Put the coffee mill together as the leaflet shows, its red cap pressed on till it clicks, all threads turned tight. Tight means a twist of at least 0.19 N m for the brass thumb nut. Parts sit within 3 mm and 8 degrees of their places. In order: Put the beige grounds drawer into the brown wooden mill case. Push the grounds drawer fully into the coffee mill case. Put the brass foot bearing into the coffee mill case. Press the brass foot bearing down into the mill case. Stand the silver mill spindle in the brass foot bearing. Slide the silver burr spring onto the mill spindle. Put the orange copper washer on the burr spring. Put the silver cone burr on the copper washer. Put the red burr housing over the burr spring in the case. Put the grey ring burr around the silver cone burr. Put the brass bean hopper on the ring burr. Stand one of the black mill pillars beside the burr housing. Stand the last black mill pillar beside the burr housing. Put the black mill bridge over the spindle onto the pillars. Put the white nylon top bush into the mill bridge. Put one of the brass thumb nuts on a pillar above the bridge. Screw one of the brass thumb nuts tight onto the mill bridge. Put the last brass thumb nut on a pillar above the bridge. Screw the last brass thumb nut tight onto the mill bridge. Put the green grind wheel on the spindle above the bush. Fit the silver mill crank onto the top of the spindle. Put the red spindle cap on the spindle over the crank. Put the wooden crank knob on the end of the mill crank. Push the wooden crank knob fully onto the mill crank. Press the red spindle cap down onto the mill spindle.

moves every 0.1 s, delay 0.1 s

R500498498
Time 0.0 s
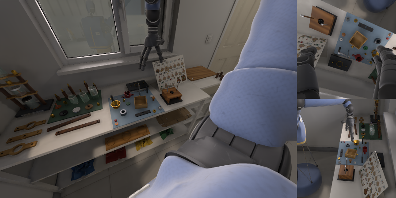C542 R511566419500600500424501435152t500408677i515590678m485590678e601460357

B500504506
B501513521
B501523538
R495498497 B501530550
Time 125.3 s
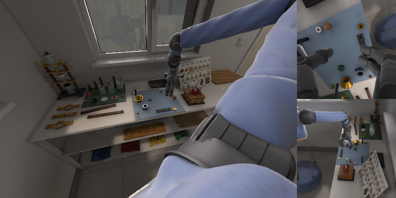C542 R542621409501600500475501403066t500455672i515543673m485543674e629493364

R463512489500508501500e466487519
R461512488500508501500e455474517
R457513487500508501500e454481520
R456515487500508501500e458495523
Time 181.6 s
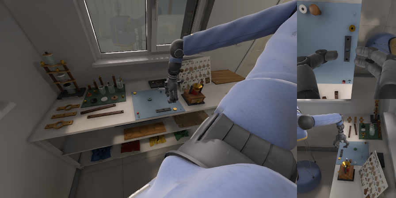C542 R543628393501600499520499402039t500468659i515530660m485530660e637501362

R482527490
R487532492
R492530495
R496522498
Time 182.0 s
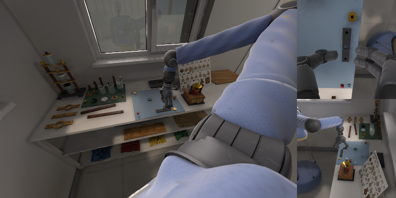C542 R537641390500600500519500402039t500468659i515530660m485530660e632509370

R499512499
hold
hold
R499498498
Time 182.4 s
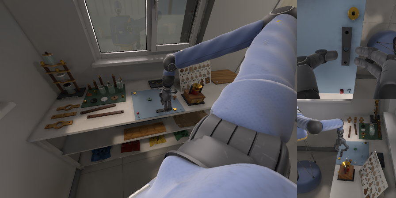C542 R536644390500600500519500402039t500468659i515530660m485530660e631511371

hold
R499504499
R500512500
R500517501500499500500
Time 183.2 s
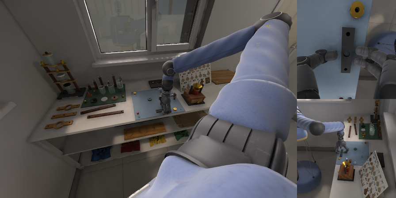C542 R536654391500600500520500402039t500468659i515530660m485530660e629515375

hold
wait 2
R500499499t500503500m500499500
Rt500508500i500496500m500495500
R500500499t500507500
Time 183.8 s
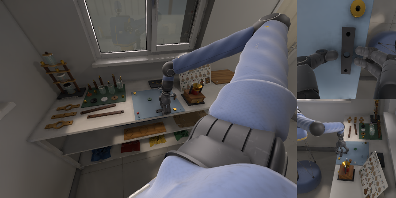C542 R536654391500600500520500402035t500472659i515529660m485529660e629516375

Rt500504500i500496500m500495500
Ri500496500m500495500
Rt500501500i500496500m500495500
Rt500501500i500496500m500495500
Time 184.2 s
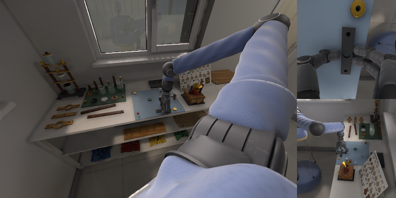C542 R536654391500600500520500402026t500476658i515524660m485524660e629516375

Rt500502500i500496500m500501500
Rt500501499i500499499m500498499
Rt500506497i500495498m500494498
Rt500511494i500491496m500489496
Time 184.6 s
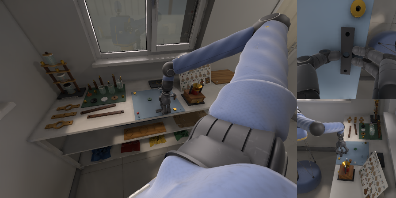C542 R536655391500600500520500402024t500476658i515522659m485522660e629516375

Rt500512494i500490496m500489496
Rt500513494i500489496m500489496
hold
Rm500489496
Rm500489495
R500499499
R500495499
R500489499
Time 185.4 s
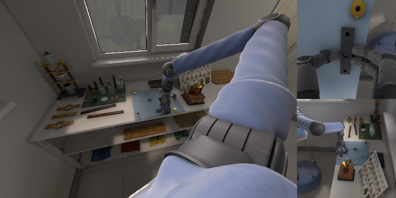C542 R536654391500600500520500402021t500477658i515521659m485521660e629516375

R500476498t500514493i500489495m500488495
R500464499
R503456501e501463482
R506455502e500456478
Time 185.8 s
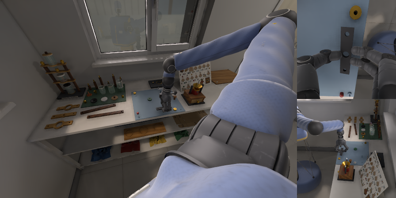C542 R536643391499600500520500402020t500477659i515520659m485520660e631507369

R510455505e502455473
R517458508500501500500e502455468
R524460512e508463466
R531463515e514477466
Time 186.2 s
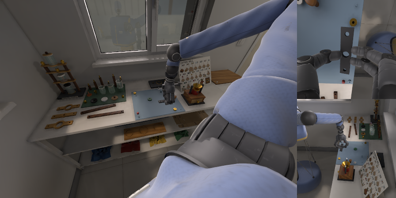C542 R543625394500600501519501402020t500477659i515520659m485520660e633487356

R536467518t500515491i500490496
R540472520
R544476522500501499500
R545478522
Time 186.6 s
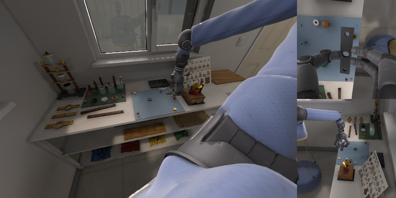C542 R559612403499600500519500402020t500477659i515520659m485520660e640481341

R545478522
R544478521e510497482
R545478521
R545478522500501499500
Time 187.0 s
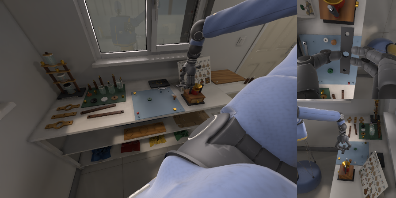C542 R579604412499600500518500402020t500477659i515520660m485520660e644478332

R545478522
R544478523
R544482522
R540495519
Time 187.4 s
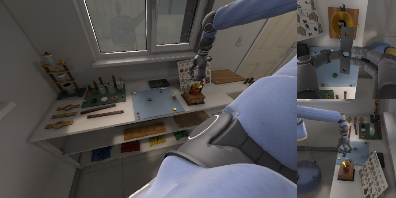C542 R596596421499600499517499402020t500477659i515520660m485520660e644474328

R531509514
R517517508
R506516502501501499500
R500508498
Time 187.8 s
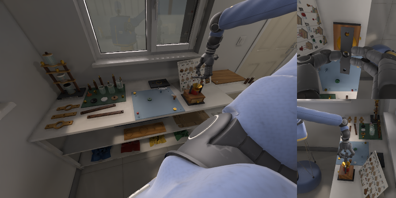C542 R609600428499600499517499401020t500477659i515520660m485520660e644476329

hold
hold
Rt500515490m500490496
hold
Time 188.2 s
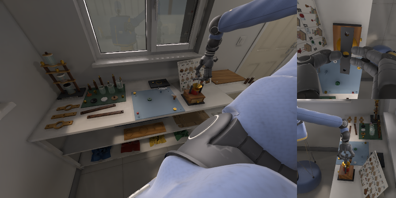C542 R609601428500600500517500401020t500477659i515520660m485520660e645476330

hold
R499498499
hold
hold
R500499498501500500500
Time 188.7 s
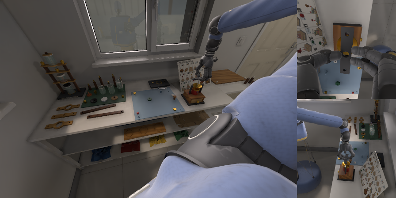C542 R609601428500600500517500401020t500477659i515520660m485520660e644477330

R500503497506500501500
R501507497511500502500
R501509496510499502500
R499511496507500501500
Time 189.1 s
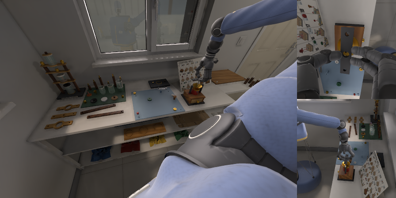C542 R610604428498600510517510402020t500477659i515520660m485520660e651480323

R498510497504500501500
R498506498
R500502498
hold
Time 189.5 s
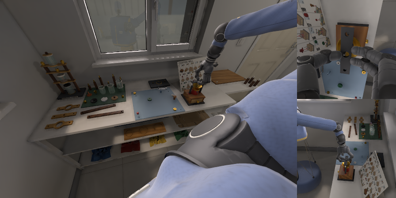C542 R609609427497599514517515403020t500477659i515520660m485520660e653482321

hold
hold
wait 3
R500499498
R500501498
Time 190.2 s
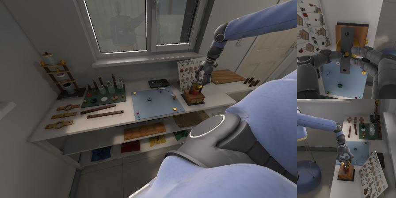C542 R609609427497599514517515403020t500477659i515520660m485520660e653482321

R499503498
R499503499
R500503499
R500503499
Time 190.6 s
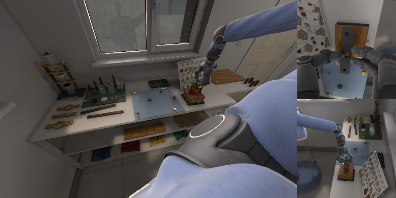C542 R609611427497599514517515403020t500477659i515520660m485520660e653483322

R500503498
R500503498
R500503498
R500503498
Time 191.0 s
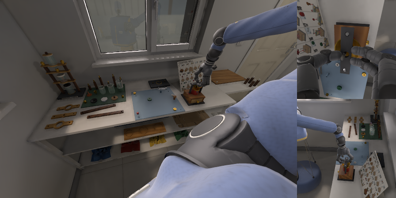C542 R609613427497599514517515403020t500477659i515520660m485520660e653484323

R500503498
R499503498
R499503499
hold
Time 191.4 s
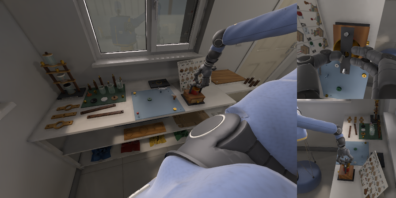C542 R609616427497599514517515403020t500477659i515520660m485520660e654485324

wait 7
Rt500509494i500494498m500494498
Rt500501500i500499500m500499500
Rt500499500i500501500m500501500
Rt500497500i500503500m500503500
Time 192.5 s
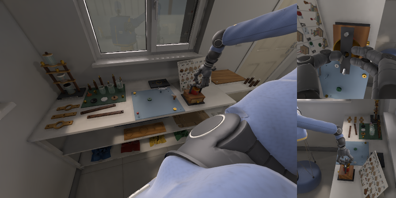C542 R609616427497599514517515403022t500477660i515521660m485521660e654485324

Rt500496500i500504500m500504500
Rt500494500i500506500m500506500
Rm500505500
Rt500498499
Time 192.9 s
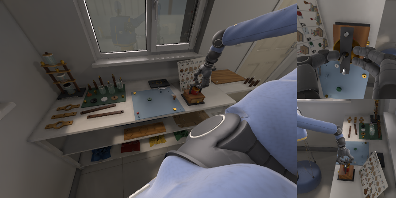C542 R609616427497599514517515403033t500471659i515526660m485526660e654485324

hold
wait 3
R500494498
R500484498
R499470499
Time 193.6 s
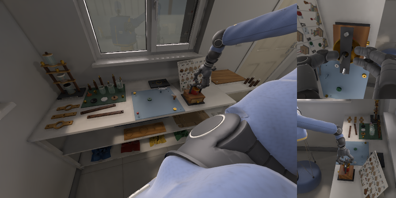C542 R609614427497599514517515403034t500471658i515527660m485528660e653484322

R498457499500498499500
R491457501499494499500
R478471504498488500500
R468488508498484500500
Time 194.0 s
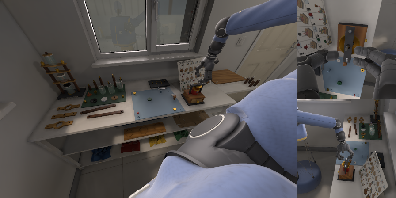C542 R606599428497599514523514404034t500471658i515527660m485528660e649476321

R465502508498483500500
R467508507498483500500
R469509505499482499500
R470509505499482499500
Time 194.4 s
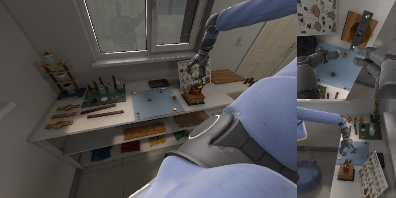C542 R592600431495599509547510413034t500471658i515527660m485528660e643477332

R471509505499483500500
R472511505499482500500
R474513505499482499500
R477514504499483499500
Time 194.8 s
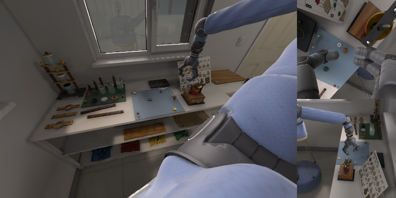C542 R580605434495600506569508428034t500471658i515527660m485528660e637478343

R478517504499482499500
R480519503499482499500
R482522502499483499500
R485524502500483499500
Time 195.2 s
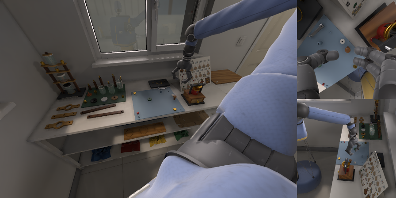C542 R571613436496600502586504449034t500471658i515527660m485528660e630480353

R487527502500482499500
R490528501500483499500
R493532500500483499500
R496533499500483499500
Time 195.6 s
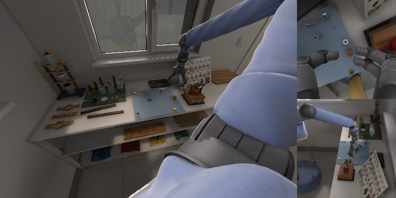C542 R565626437498600500596502473034t500471658i515527660m485528660e624484362

R498536498501483499500
R499532498501486499500
R500523499501491499500
R500513499501495500500
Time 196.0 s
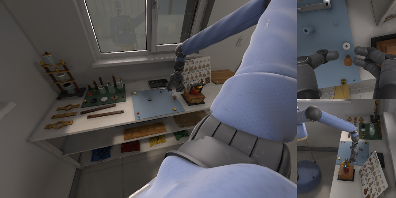C542 R565641437500600499600500496034t500471658i515527660m485528660e620490368

R500505498
hold
R500498499500500500500
hold
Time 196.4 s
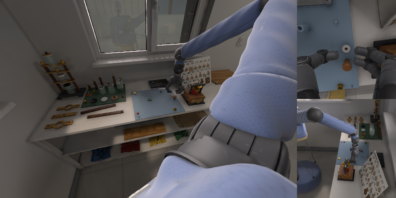C542 R565644437500600500600500499034t500471658i515527660m485528660e620491369

hold
R499507499
R499515499
R500519499
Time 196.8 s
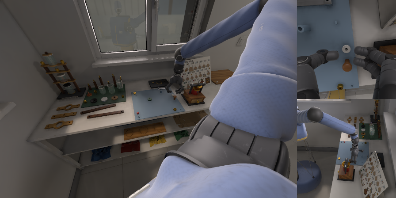C542 R564646438500600500600500499034t500471658i515527660m485528660e620493371

R500516499
R500511498
R500506498
R500503498
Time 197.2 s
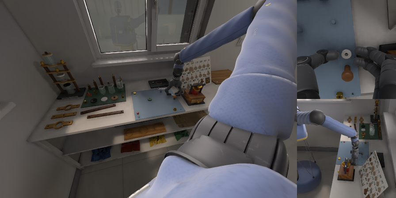C542 R564653438500600500600500499034t500471658i515527660m485528660e620497373

hold
hold
hold
R499498499t500507500i500495500m500495500
R499497499
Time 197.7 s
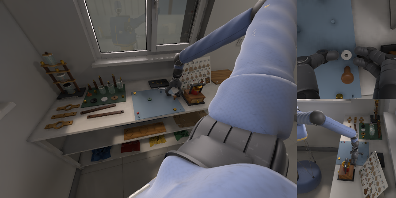C542 R564654438500600500600500499034t500471658i515527660m485527660e620497373

R499497499i500495500m500495500
Ri500495500m500495500
Rt500501500i500495500m500495500
Rt500502500i500495500m500495500
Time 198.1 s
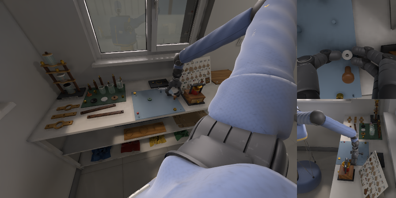C542 R564654438500600500600500499020t500478658i515520660m485520660e620497373

Rt500503500i500495500m500495500
Rt500504500i500495500m500495500
Rt500499500i500499500m500499500
Rt500501499i500499499m500499499
